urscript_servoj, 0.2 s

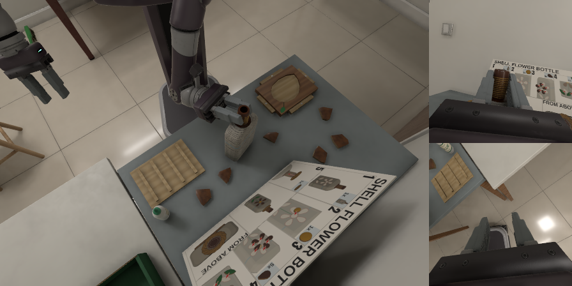R joints 46 2 60 101 78 24 62, 347 -354 177, 42 15 -89, 0 -99 -17, 44. L joints -34 64 72 20 67 -104 157, 520 114 202, 71 60 38, 65 -76 0, 29. Torso joints 760. Base. Camera 780 1 675, -39 6 -92, 20 98 -2
servoj([0.7982, 0.0342, 1.0506, 1.7557, 1.3657, 0.4272, 1.0801]) # right
rq_move(136) # right
servoj([-0.6012, 1.1210, 1.2606, 0.3548, 1.1759, -1.8233, 2.7412]) # left
rq_move(177) # left
set_torso([0.760])
set_base([0.000, 0.000, 0.0000])

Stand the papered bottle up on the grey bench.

servoj([0.7990, 0.0338, 1.0492, 1.7570, 1.3643, 0.4277, 1.0809]) # right
servoj([-0.6013, 1.1149, 1.2661, 0.3582, 1.1761, -1.8245, 2.7427]) # left
rq_move(126) # left
set_base([0.000, 0.000, -0.0002])
